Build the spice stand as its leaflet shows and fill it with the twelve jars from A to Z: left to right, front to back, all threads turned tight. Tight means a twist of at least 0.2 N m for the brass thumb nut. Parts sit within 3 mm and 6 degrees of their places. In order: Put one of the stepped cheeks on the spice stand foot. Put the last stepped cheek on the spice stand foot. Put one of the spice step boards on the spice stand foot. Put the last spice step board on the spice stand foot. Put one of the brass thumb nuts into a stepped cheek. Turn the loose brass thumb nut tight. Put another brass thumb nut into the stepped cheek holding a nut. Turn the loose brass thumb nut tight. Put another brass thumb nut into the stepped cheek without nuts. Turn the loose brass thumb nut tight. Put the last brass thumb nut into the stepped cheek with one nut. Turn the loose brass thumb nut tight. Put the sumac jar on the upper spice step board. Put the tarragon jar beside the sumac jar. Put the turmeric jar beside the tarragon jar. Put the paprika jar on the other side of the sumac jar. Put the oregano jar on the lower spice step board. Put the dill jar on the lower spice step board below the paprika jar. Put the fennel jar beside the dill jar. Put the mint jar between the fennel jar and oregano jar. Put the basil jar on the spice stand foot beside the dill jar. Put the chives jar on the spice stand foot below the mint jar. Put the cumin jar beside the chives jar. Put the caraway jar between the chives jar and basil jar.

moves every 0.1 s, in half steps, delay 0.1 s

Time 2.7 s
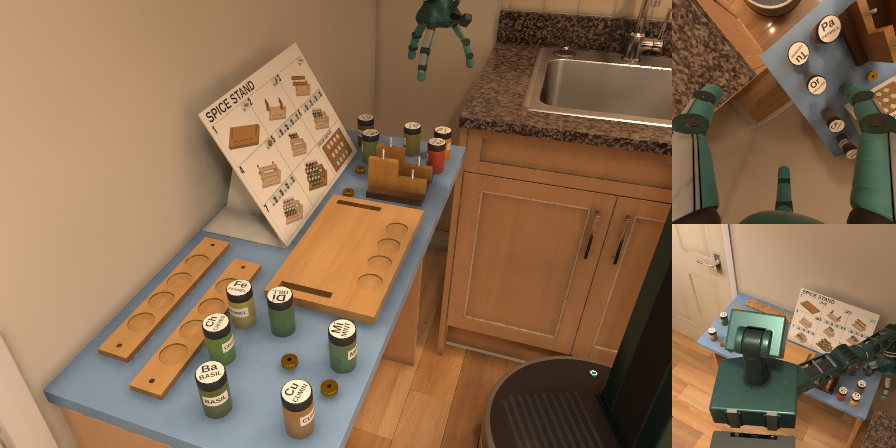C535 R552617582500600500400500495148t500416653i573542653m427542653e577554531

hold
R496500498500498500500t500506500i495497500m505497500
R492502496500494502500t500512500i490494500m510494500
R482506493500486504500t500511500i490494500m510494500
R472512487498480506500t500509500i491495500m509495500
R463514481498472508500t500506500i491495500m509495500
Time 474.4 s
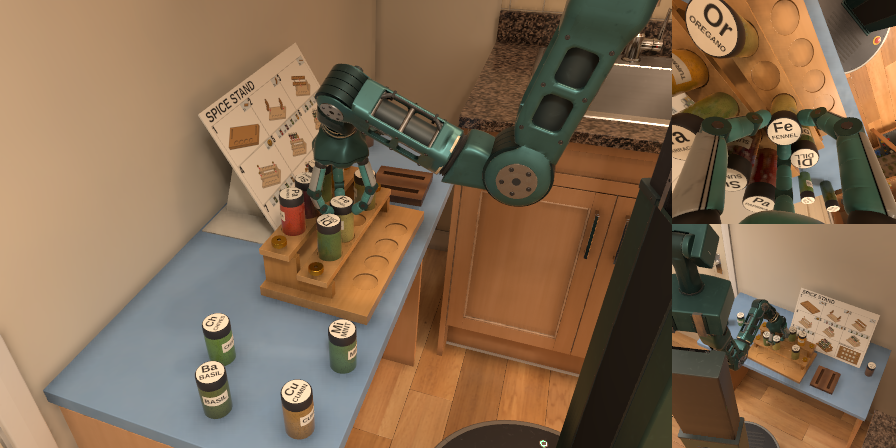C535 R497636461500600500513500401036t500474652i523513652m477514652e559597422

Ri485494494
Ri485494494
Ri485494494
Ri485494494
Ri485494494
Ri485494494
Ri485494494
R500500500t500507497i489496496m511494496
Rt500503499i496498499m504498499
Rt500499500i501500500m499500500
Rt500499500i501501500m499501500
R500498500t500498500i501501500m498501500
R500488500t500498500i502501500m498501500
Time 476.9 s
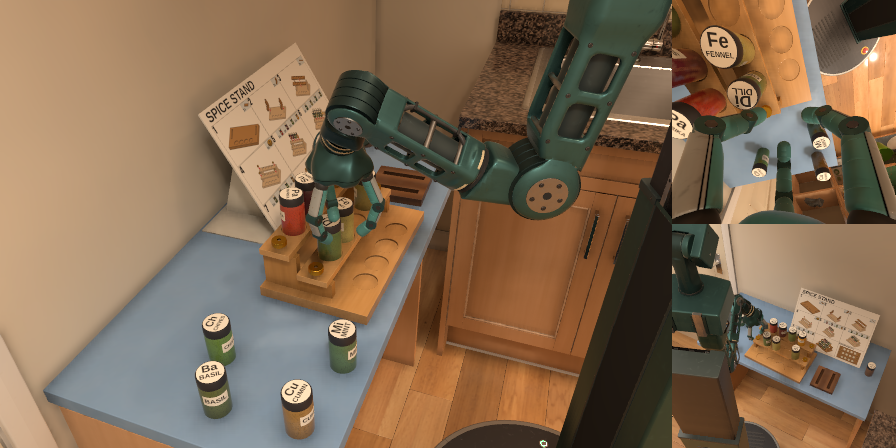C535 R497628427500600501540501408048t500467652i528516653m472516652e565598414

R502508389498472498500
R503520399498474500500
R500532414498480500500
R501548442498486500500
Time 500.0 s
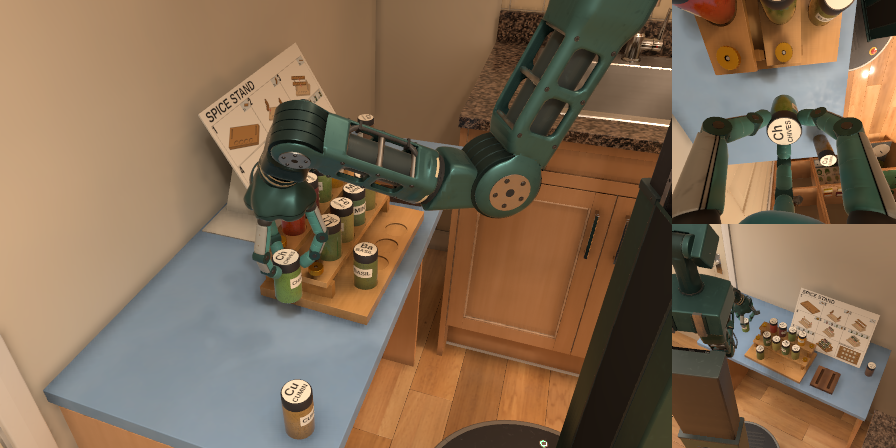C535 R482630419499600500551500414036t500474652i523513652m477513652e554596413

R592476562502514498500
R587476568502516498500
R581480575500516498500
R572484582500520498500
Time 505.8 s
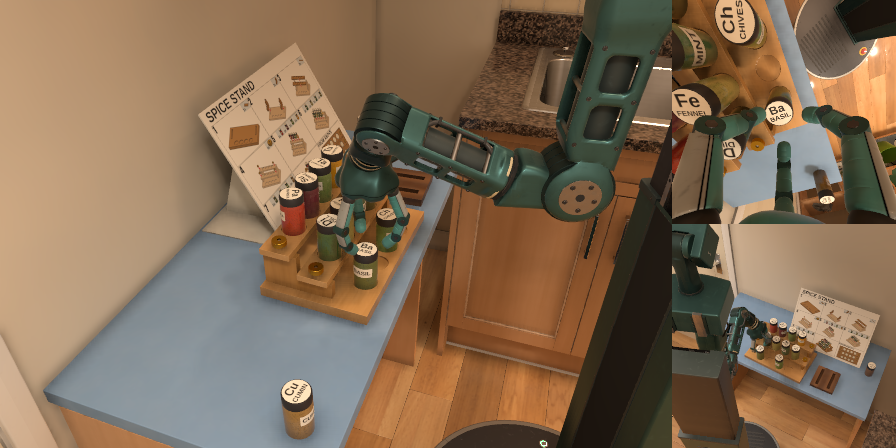C535 R506638434500600500531500405050t500467653i529517653m471517653e574599416

R462504395498484500500
R462504395498484500500
R462502395498484500500
R462502395498484500500
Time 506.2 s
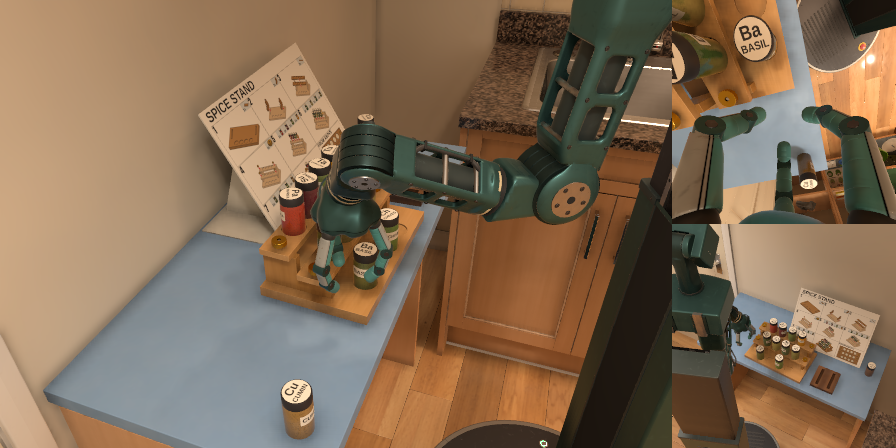C535 R498639412500600500541500409050t500467653i529517653m471517653e566599413

R462502395498484500500
R464502395498484500500
R464502397498484500500
R465502401498484500500
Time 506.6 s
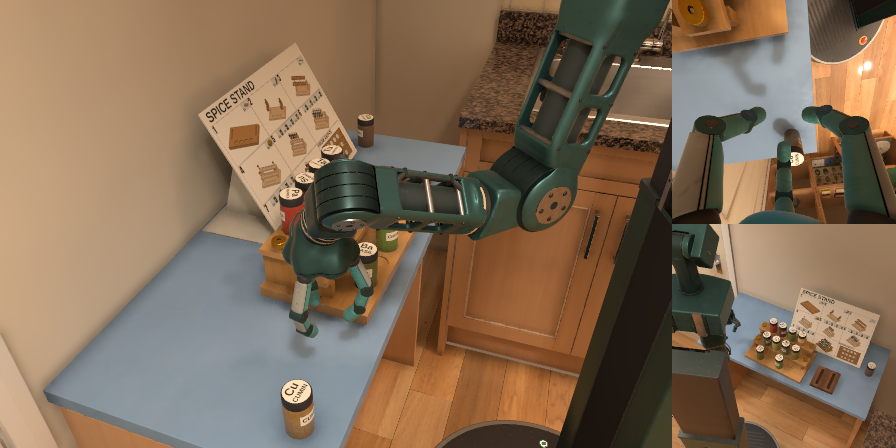C535 R490639391500600500551500414050t500467653i529517653m471517653e556596405

R467502407500484500500
R473506420500486500500
R478508438498490500500
R486512461
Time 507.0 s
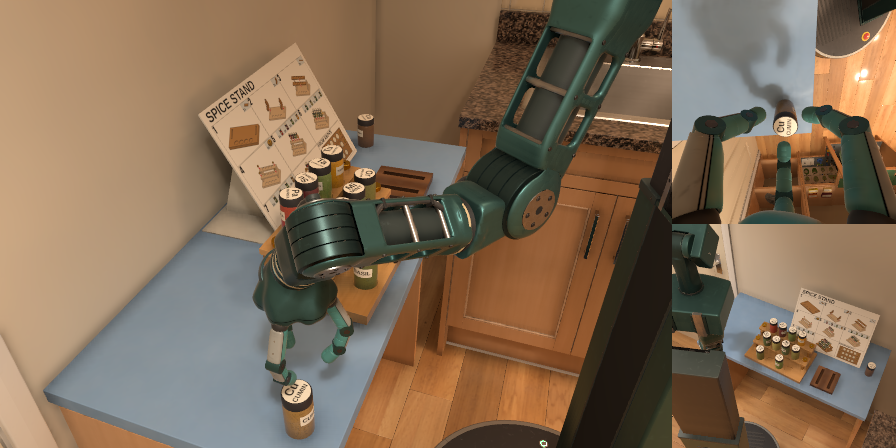C535 R483641374501600501559500419050t500467653i529517653m471517653e548592396

R492512481498498500500
R497508492
hold
hold
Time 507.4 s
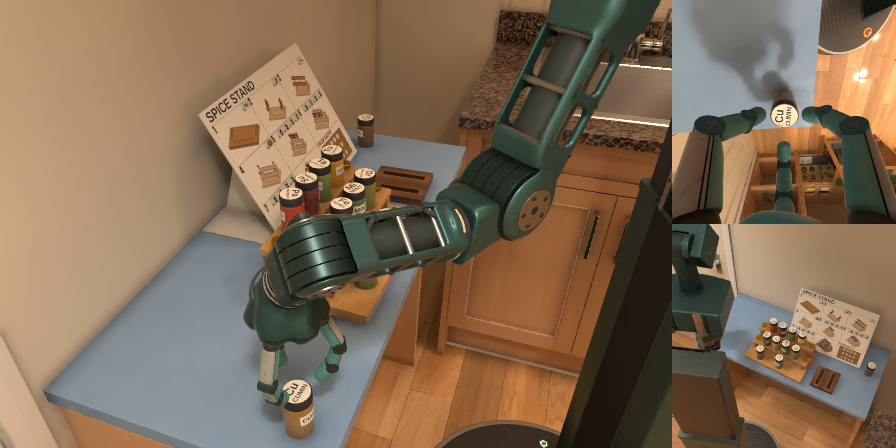C535 R482642371501600500560499420050t500467653i529517653m471517653e547591395

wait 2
R500510502
R500520500
R500534500500498500500
R500542498
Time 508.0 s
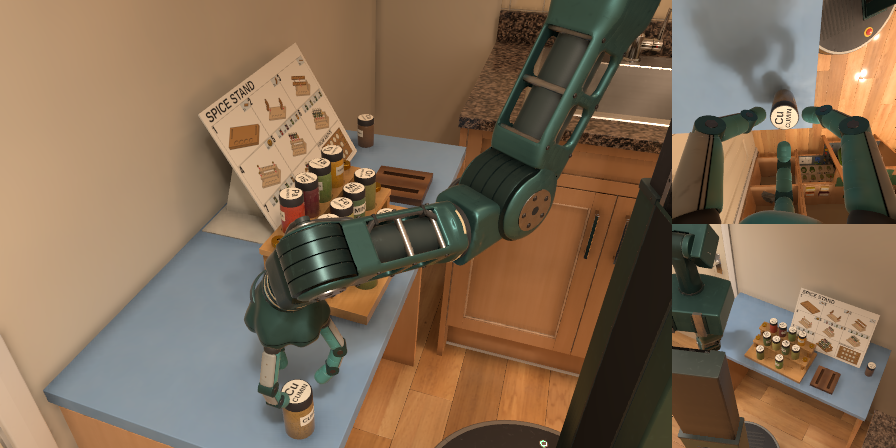C535 R482645371501600500560499420050t500467653i529517653m471517653e547591395

R502538500
R502524500
R500510500
hold
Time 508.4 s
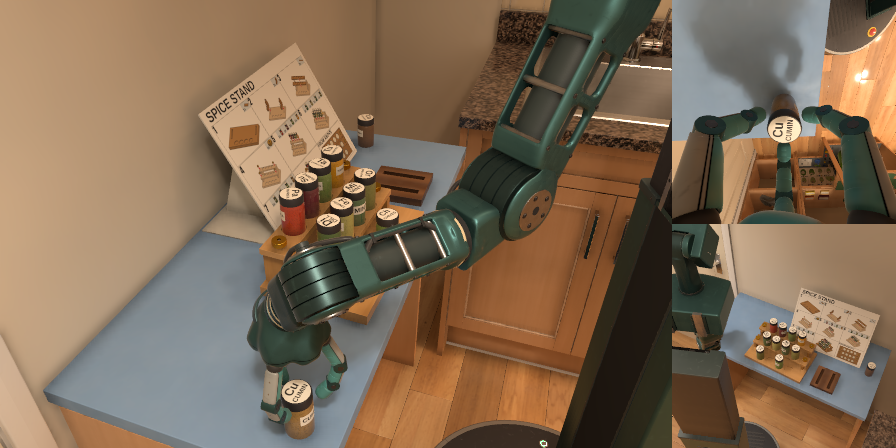C535 R483651371501600500561499421050t500467653i529517653m471517653e547591395

hold
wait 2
Rt500506500i495497500m505497500
hold
Rt500506500i495497500m505497500
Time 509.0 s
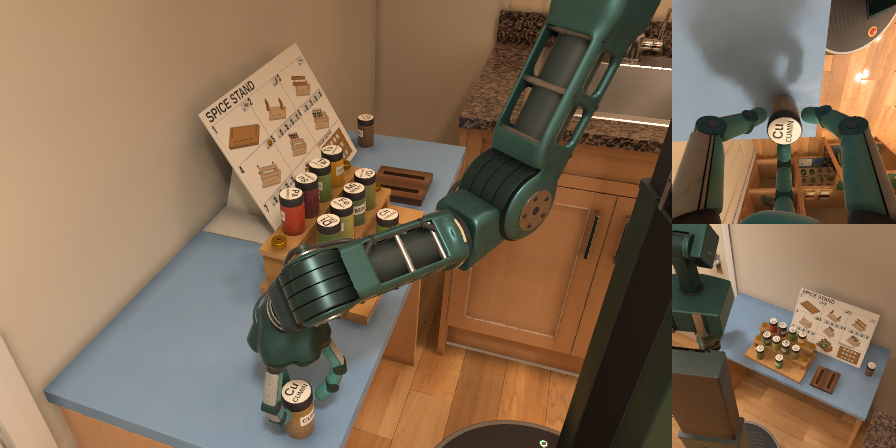C535 R482652371501600500561499421042t500471653i526515653m474515653e547591395

Rt500506500i495497500m505497500
Rt500501499i498499499m502499499
R500498500t500505498i493496497m507496497
R500490500t500509496i488493494m512493494
R500474500t500512495i485491493m515491493
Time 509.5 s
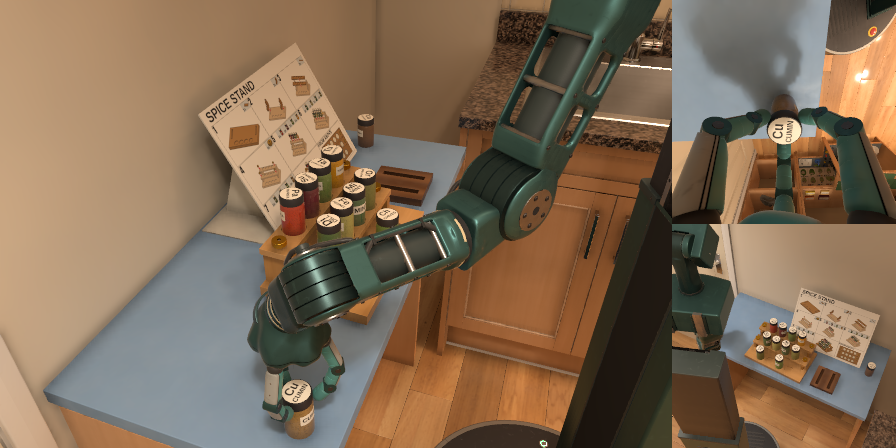C535 R483651371501600500561499421038t500473653i524514653m476514653e547591395

R500452500t500510497i487493495m512493495
R503436506t500508497i490494496m510494496
R508432525500504500500t500509497i488493496m511494496
R517438551502508500500t500510496i487492495m512493495
